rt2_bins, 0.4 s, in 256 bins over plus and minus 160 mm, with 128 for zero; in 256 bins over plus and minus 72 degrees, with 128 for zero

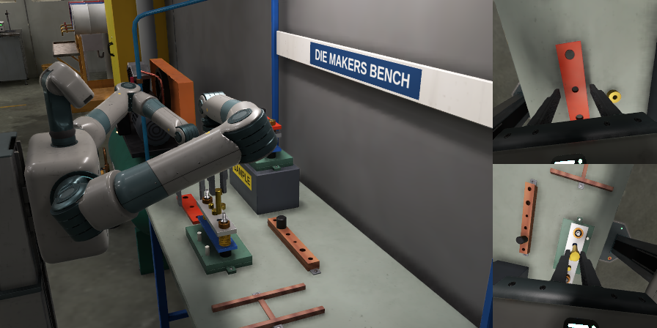R 460 -37 229, 0 -1 -100, -99 -11 0, 24. L 455 318 39, 0 0 -100, 100 3 0, 75. Base. Camera 90 -1334 832, 31 88 -36, 94 -34 -2

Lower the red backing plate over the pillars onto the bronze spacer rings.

0 128 127 128 128 128 128 253 128 127 128 128 128 128 106 128 128 128
